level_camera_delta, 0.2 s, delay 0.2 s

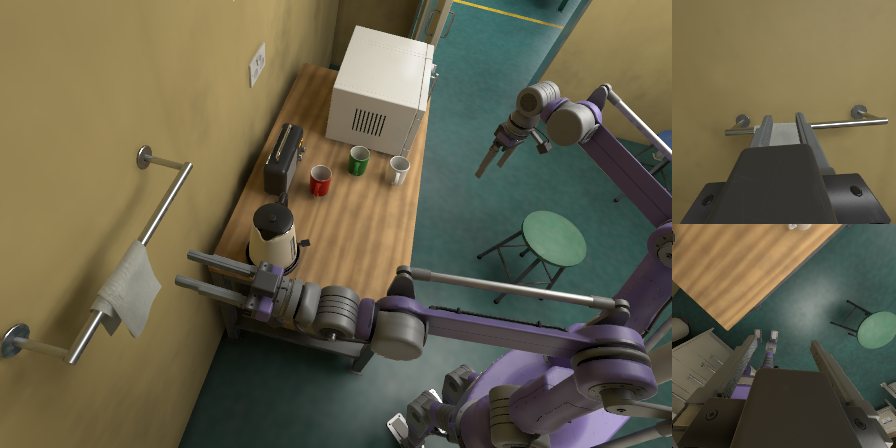R 543 757 749, 0 100 0, 84 0 54, 80. L -149 562 281, -97 -14 20, 20 0 98, 34. Camera 1920, 11 82 56, 99 -14 0

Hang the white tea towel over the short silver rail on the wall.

R500500500 L526501494
